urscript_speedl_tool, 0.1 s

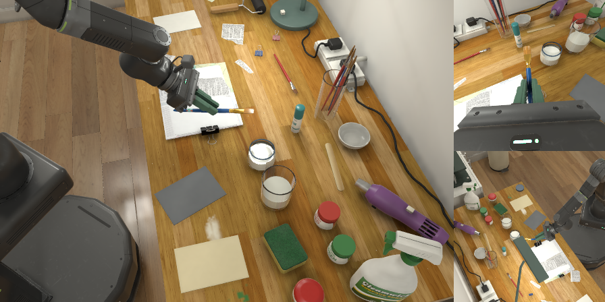R -38 768 672, 74 67 -9, -13 1 -99, 10. Camera 871, 0 82 57, 100 0 0

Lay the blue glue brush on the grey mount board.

speedl(in_tool([-0.027, 0.223, -0.028, 0.16, 0.01, -0.29]), a=5)
rq_move(240)
